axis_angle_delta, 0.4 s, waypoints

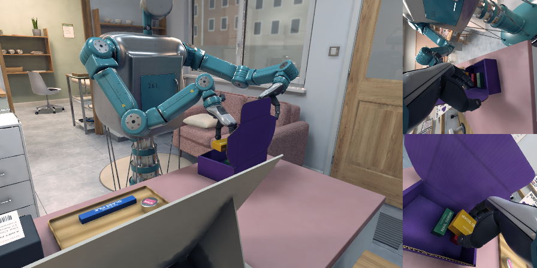R 521 -36 912, 0 -1 -100, 98 -22 1, 44, tips 15 15 124, 21 74 125, 4 75 125. L 570 194 978, 44 -36 -82, 68 73 4, 36, tips 15 -21 124, 21 -73 125, 4 -73 125. Base. Camera 1012 -741 1223, -62 72 -31, 76 65 2

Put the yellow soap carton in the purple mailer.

right position: 0.4 9.2 -2.1; rotation: 0.05 0.02 1.00 12.4; gripper: 3.0; thumb: 0.2 2.1 -0.4; index: 0.0 -1.5 -0.3; middle: 0.0 -0.8 -0.2
left position: 0.0 0.0 0.0; gripper: 3.6; thumb: 0.0 -0.1 0.0; index: 0.0 -0.1 0.0; middle: 0.0 0.0 0.0
base: 0.0 0.0 0.0
